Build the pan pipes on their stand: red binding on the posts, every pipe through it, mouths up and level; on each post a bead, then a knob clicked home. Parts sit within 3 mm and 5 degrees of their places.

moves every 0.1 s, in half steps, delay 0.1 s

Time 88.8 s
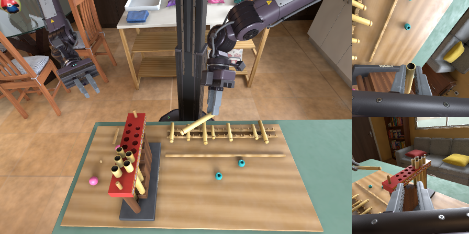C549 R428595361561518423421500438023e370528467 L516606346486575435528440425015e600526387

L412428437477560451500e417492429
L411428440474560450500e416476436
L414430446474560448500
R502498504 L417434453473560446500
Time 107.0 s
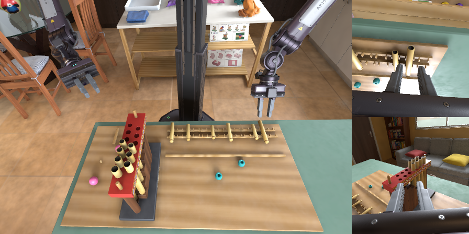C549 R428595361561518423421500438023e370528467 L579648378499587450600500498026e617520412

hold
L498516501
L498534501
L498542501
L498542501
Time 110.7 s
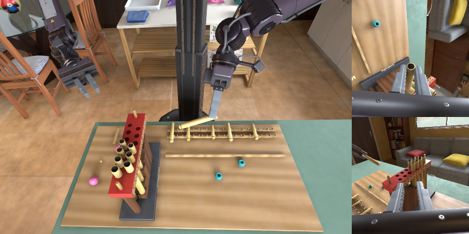C549 R428595361561518423421500438023e370528467 L512595335475570433471429436014e607535399

L397442463468560455500
L401444471467560453500
L405450477464558452500
L413456480463556453500
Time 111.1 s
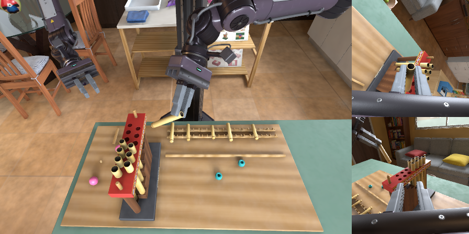C549 R428595361561518423421500438023e370528468 L489584327468563429426437478014e592543386

L420462486462556451500
L426466490459554450500e453476457
L433472496459552450500e457468460
L439478500460548452500
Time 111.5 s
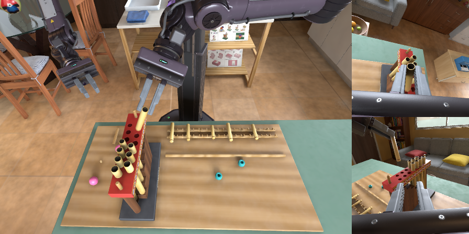C549 R428595361561518423421500438023e370528468 L472577324461555426408471527014e581539377

L451490503466538460500
L465504504475528472500
L483510505487516484500
L497510503495506493500
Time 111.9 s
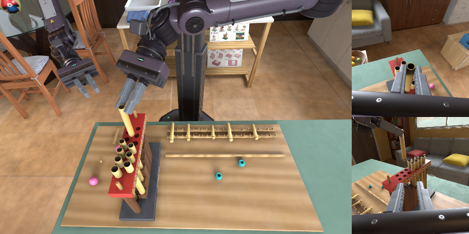C549 R428595361561518423421500438023e370528468 L464577325457550425413499550014e576535373

hold
hold
hold
L501500502
L501502502
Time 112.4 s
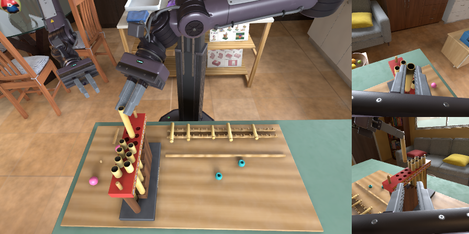C549 R428595361561518423421500438023e370528468 L464578325456550425414500550014e576535373

L502514504
L502526504501500502500
L502532504
L503530501
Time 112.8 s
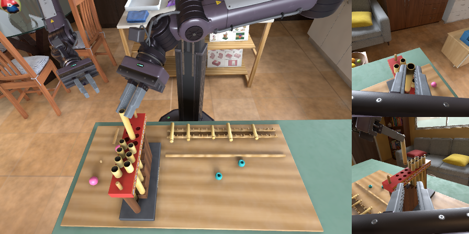C549 R428595361561518423421500438023e370528468 L463582325456550425414499550014e576535373

L503528501
L502526504
L502536504
L501550502
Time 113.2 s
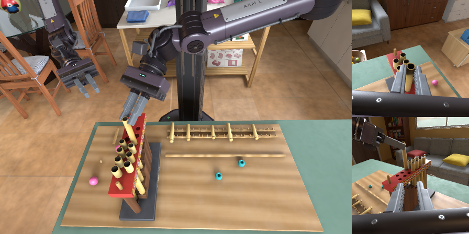C549 R428595361561518423421500438023e370528468 L463588325456550425414499550014e574536373

L501564502
L503570501
L503558501
L503538503
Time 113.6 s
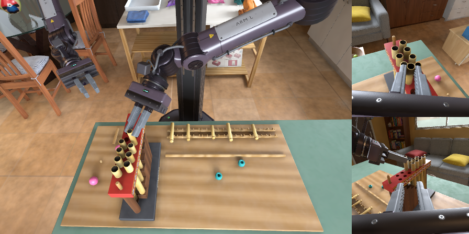C549 R428595361561518423421500438023e370528468 L463601325456550425414499550014e571539373

L503516503
hold
hold
L503502501500500500510
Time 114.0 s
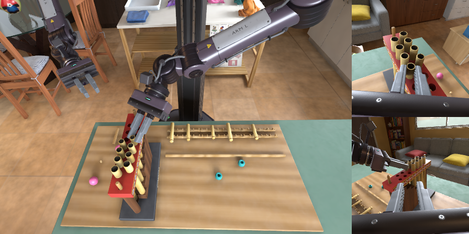C549 R428595361561518423421500438023e370528468 L463606325456550425414499550014e569540373

L503502501500500500507
hold
L501500502
R508502503505502496503 L502492504
R521510508515506489500 L506482508
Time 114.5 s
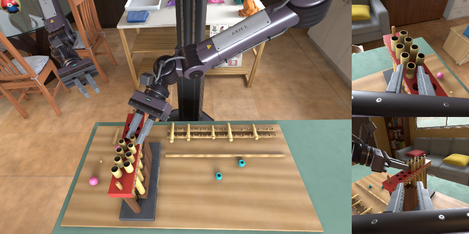C549 R428595361561518423421500438023e370528468 L463607325456550425414499550024e569540373

R533520512529512477500 L511466515
R543524514546522461500 L513448521
R546526515555530450500 L528438525497508503500
R546526515558534447500 L549436529494524507500
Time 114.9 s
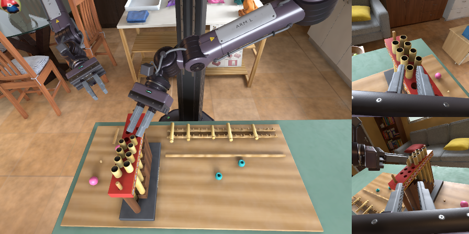C549 R435599363556525421419535454026e371531468 L465598328455549426414499551021e577536374

R546526515556534448500e506514489 L574454531492540512500
R548524515550536450500e507514482 L595476529488550518500
R548526515549538453500 L608494524483552522500
R549528514549540451500 L613506521482552523500
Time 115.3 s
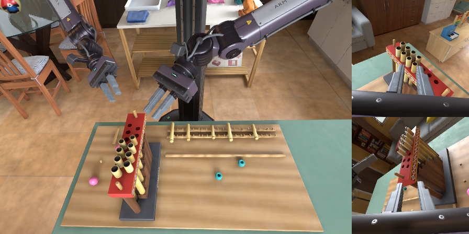C549 R445606366547538420434575497026e372534466 L482590334430538440434496575021e601526388

R548532516545544448500 L613512519483550520500
R548534516544548446500 L599514519484542518500
R549536518543550447500 L579510516487530514500
R549536518541552448500 L553506512493518509500
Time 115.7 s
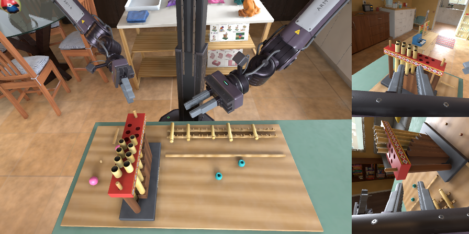C549 R455612369537548421469587538026e375541463 L503592338410522461460498592021e610523398

R551536517539556449500e535554476 L530500509
R549538518536558448500e541556478 L511498506
R547540519534560448500
R545540518531562450500 L497498503
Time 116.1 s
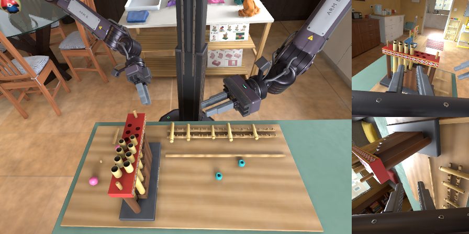C549 R467622373524560424532570565026e385557459 L512593339407517468468500595021e611522400

R544540516529564451500
R541540515526566450500
R537542515523568453500e569562508
R534546514520568455500
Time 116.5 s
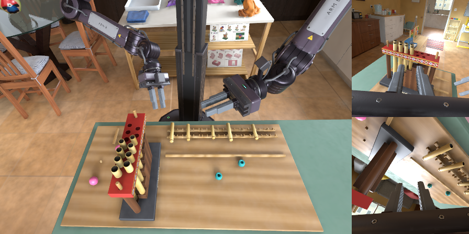C549 R476630375513568428576540551026e395568460 L512593339407517468468500595021e611522400

R531550513517566458500
R527560512513558464500
R519562509509544475500
R509548507503524488500
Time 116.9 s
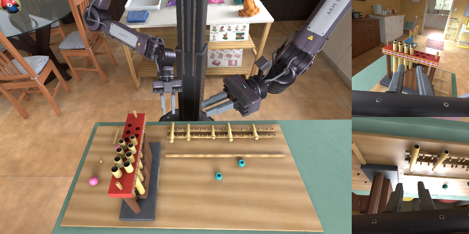C549 R484644378500576435600504506026e415581464 L512593339407517468467500595021e611523400

R502526504500506496500
R499510503
R498502501500500500500
hold
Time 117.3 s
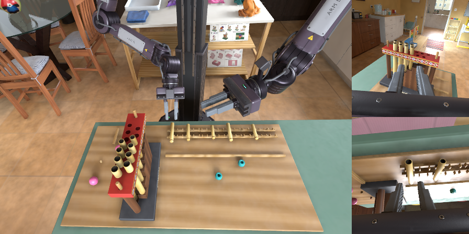C549 R485649378499576436600501499026e418582464 L512593339407517468467500595021e611523400

hold
R499512503
R498528501
R498540501e515504494
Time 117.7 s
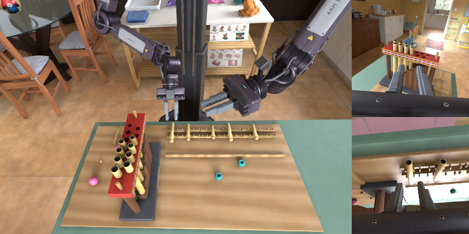C549 R485651378499577436600501499026e419583465 L512593339407517468468500595021e611523400

R499542503
R499532503
R500520504
hold
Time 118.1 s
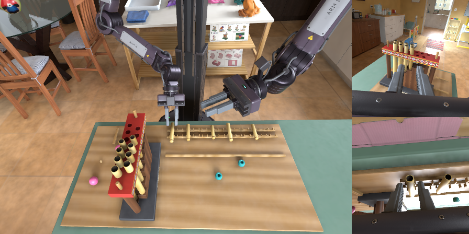C549 R485659378499576436600501499026e421584464 L512593339407517468467500595021e611523400

R499500503500502500500
R499498503500502500474
hold
hold
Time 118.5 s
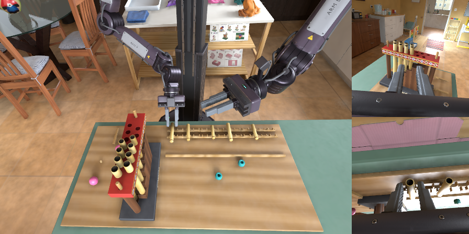C549 R485660378498577436600501498026e422584464 L512593339407517468467500595021e611523400

hold
hold
hold
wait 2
R499484503
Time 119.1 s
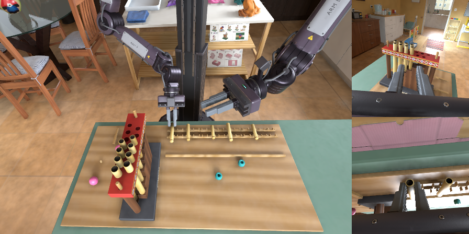C549 R485660378498577436600501498014e422584464 L512593339407517468467500595021e611523400

R499462503498498501500
R497426499499496503500
R494394496499492509500e461480480
R491374489500478520500e451470462
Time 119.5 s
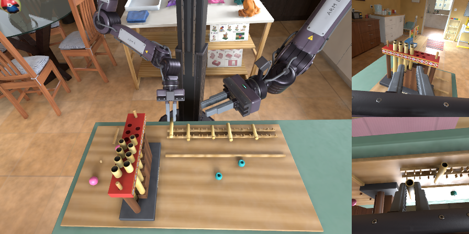C549 R484645378498576435600504501014e416581463 L512592339407517468468500595021e611523400

R488370481498464531500
R482374473497450543500
R479382466497440554500
R475394461497436558500
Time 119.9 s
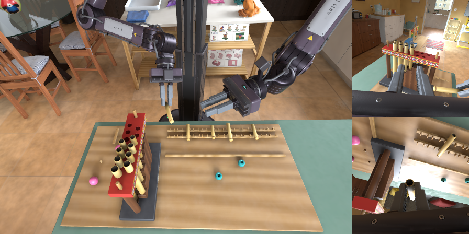C549 R482620372499575434591529530014e407575456 L512593339407517468468500595021e611523400

R474404459495436559500
R470414456495438559500
R469420452495438561500
R467428449495438561500
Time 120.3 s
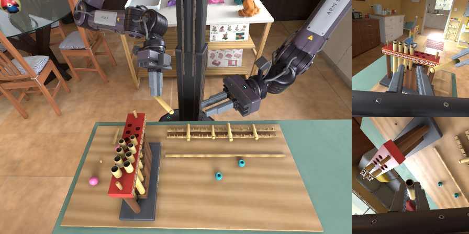C549 R475598361498572431538565566014e407574455 L512593339407517468467500595021e611523400

R468434446495438561500
R466444447496440562500
R467450449496440562500
R468456451496440562500
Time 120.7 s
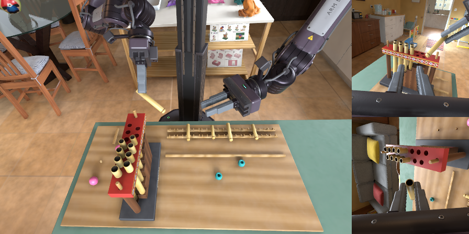C549 R469586350498570428481570569014e412575451 L512593339407517468467500595021e611523400

R469462452496440562500
R470470454494442563500
R471478458494442563500
R473486462497442564500
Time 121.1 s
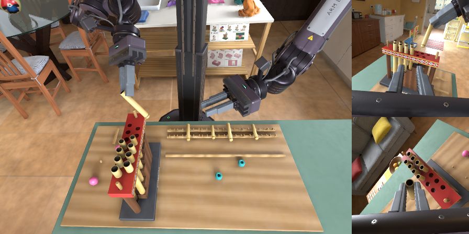C549 R462579339498567426424548545014e409567440 L512593339407517468467500595021e611523400

R477492466497444564500
R481502471496452556500
R483512477497462545500
R489516489498476525500
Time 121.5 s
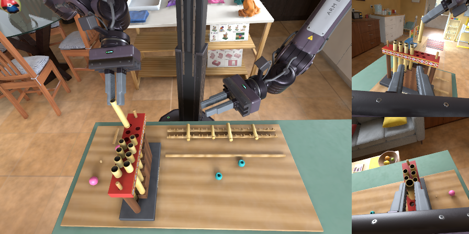C549 R457579330498565424401507509014e398551433 L512593339407517468467500595021e611522400

R495516498499490509500
hold
hold
R500500504
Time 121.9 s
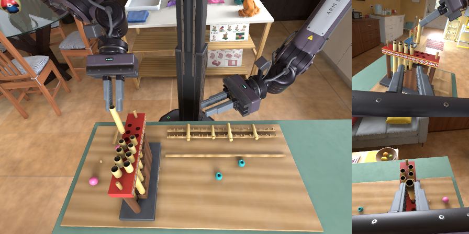C549 R456582329499564423400499501014e396548432 L512593339407517468468500595021e611522400

hold
R498502505
R497514503
R497528503
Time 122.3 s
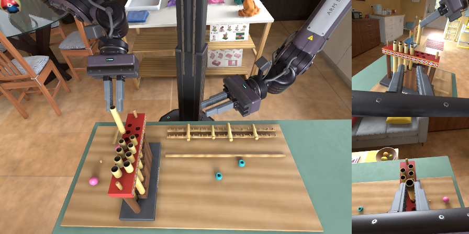C549 R456583329499564424400499501014e396548433 L512593339407517468467500595021e611522400

R499532503
R499530503500500500500
R499526503
R499526503
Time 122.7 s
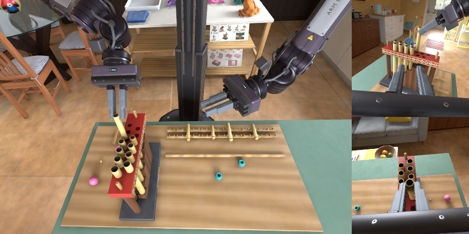C549 R456590329499565424400499501014e395548434 L512593339407517468467500595021e611522400

R499532503
R499540503
R500552504
R497558503
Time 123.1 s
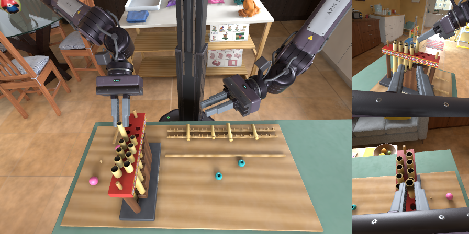C549 R456600329498565424400499501014e395549434 L512593339407517468467500595021e611522400

R499546503
R500530504
R500514504
hold
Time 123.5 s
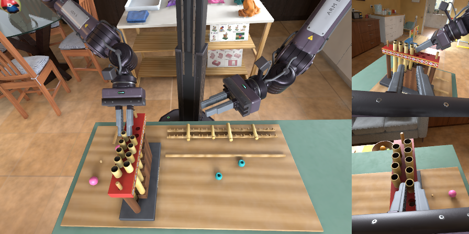C549 R456607329499564424400499501014e396550434 L512593339407517468467500595021e611522400

hold
R499500503500500500510
R499500503502500499507
hold
R500500504500500500500
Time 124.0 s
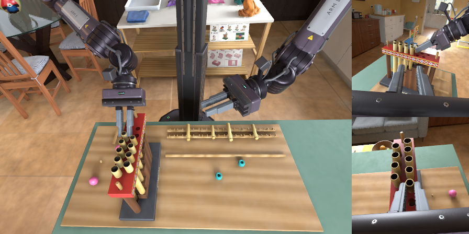C549 R456608329499565424400499501016e396550434 L512593339407517468467500595021e611522400

hold
hold
R498492505 L505506511501498497504
R498480510 L516520522508492492500
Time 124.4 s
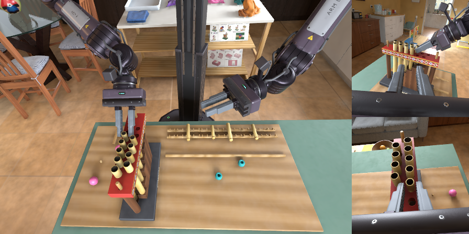C549 R456607329499565424400499501021e396550434 L512593340407518468467500594021e612522401

R497464514 L534538538520476485500
R499448522 L553554558532456473500
R489438535492488497500 L564568573540444467500
R469434555481468491500e423468579 L569576579539440468500
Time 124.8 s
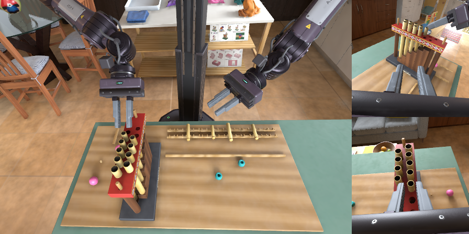C549 R456597334502563422400500498021e391548438 L523605351425542449440488579025e617517411

R450454567470454487500 L562576574532442473500
R435486567463448485500 L552570560526448478500
R427506564461448484500 L547568549522452480500
R424514565459450485500 L551580548519446479500
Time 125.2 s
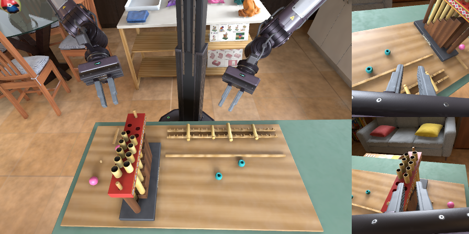C549 R443592348537541417408505461021e375541465 L535621365458565437412488546025e616520409

R422518568457452486500 L555596553518436477500e451594441
R436514560465464489500 L545600548515442478500e441608449
R456506545481482495500 L528596534509458485500
R478502525493494499500 L514572518503476492500
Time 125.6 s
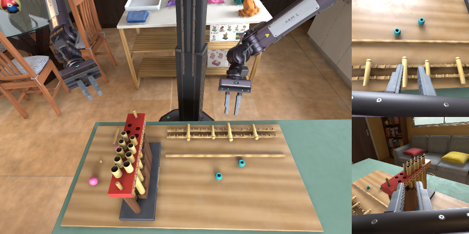C549 R429595360560518422421500439021e372539477 L544642374495576435400498506025e605540399

L507542506500490496500
L503518501
hold
hold
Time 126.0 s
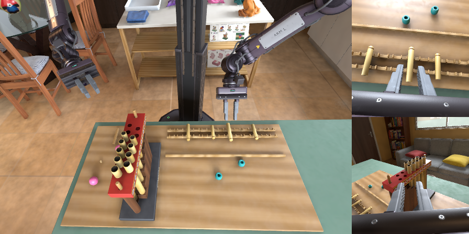C549 R428595361561518423422500438021e372539477 L545648375499576435400500502025e602545398

hold
hold
L499516503
L499534503501500502500
L499542503
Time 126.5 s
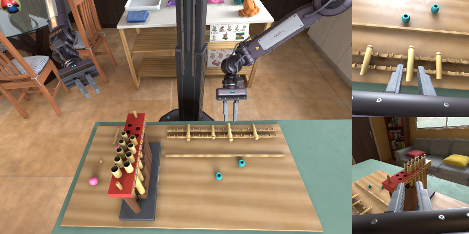C549 R428595361561518423421500438021e372539477 L545652375499576435400500502025e600547398

L500542504
L499532503
L501518502
L501508502
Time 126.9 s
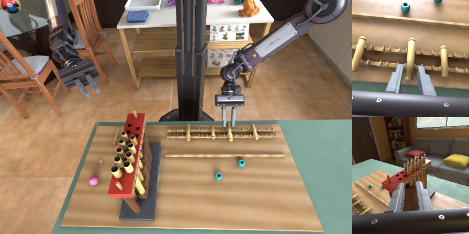C549 R428595361561518423421500438021e372539477 L545659375498576435400499502025e598551398

hold
hold
L501498502500500500475
hold
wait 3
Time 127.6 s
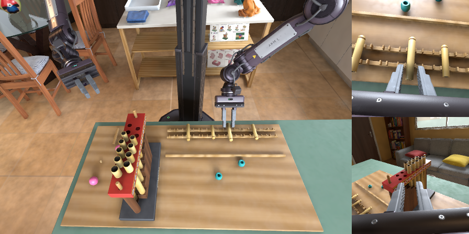C549 R428595361561518423421500438021e372539477 L545659375498576436400499502018e598551398

hold
hold
hold
L499486503
L498468501501500502500
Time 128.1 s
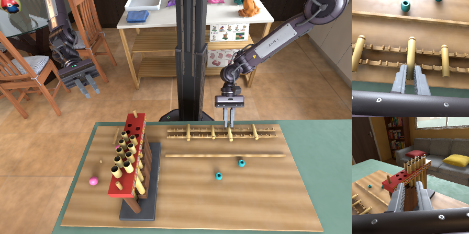C549 R428595361561518423421500438021e372539477 L545658375498576436400499502013e598551398

L491436495501496508500
L481408491501488517500
L462394482502474534500
L442394471504462550500e532440508
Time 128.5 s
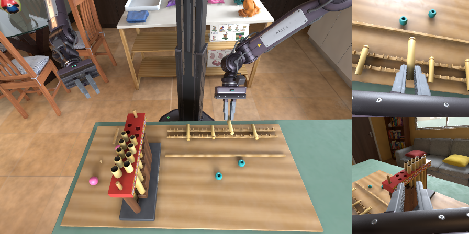C549 R428595361561518423422500438021e372539477 L540640372494577436401485491013e605540399

L428398463508456560500e527442506
L423406461511454563500
L420414460513456560500
L417418459515460556500e506488504
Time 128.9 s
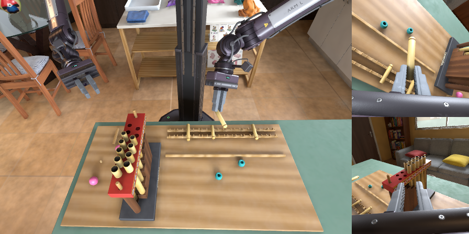C549 R428595361561518423421500438021e372539477 L523620363480576438426447458013e610530401

L417424459516462554500e498510501
L423430461519462550500e482528488
L416428456522460551500
L410428452525458554500
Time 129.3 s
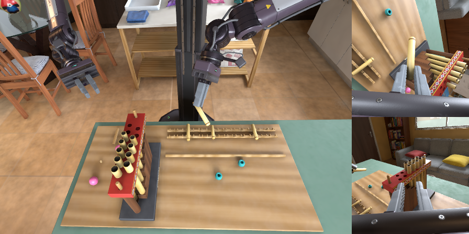C549 R428595361561518423421500438021e372538477 L505603354468574441467433434013e606535398

L404432449529456557500
L405436451531456558500
L408440452533456558500
L411446455538456558500
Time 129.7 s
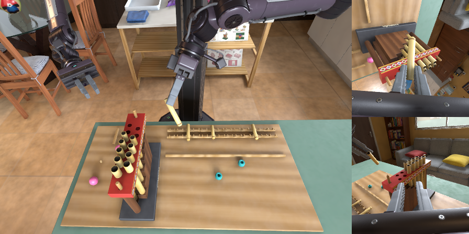C549 R428595361561518423421500438021e372538477 L484589342455571445519448417013e592546389

L417456459540458559500
L426466464541460556500
L442482471537466545500
L459500481527476532500
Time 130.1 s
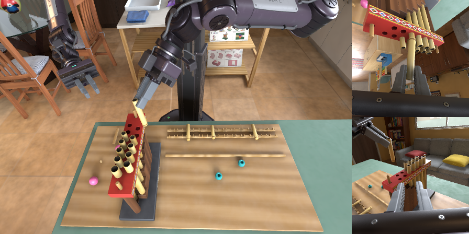C549 R428595361561518423421500438021e372538477 L468582334444566450555485418013e582553385

L478510490515486520500
L495512498
L503506501
hold
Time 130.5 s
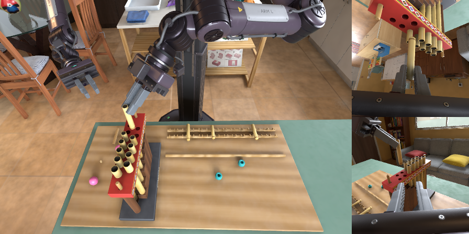C549 R428595361561518423421500438021e372538477 L464584332441564452563500422013e578557386

R501498502 L503500501
hold
hold
hold
hold
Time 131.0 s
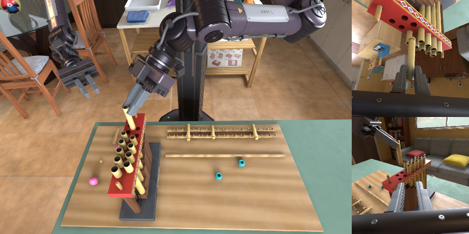C549 R428595361561518423421500438021e372538478 L464585332441564452563500422013e578557386

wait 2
L504510500
L504524500499500498500
L503530501
L501530502e501502502
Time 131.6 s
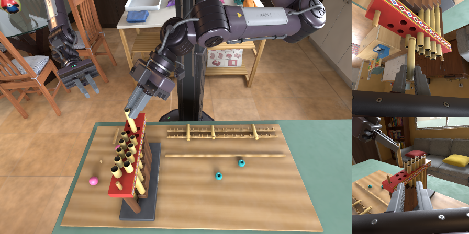C549 R428595361561518423421500438021e372538478 L464589332441565452563499422013e578558387

L502528504
L503526501
L503542501
L503560501
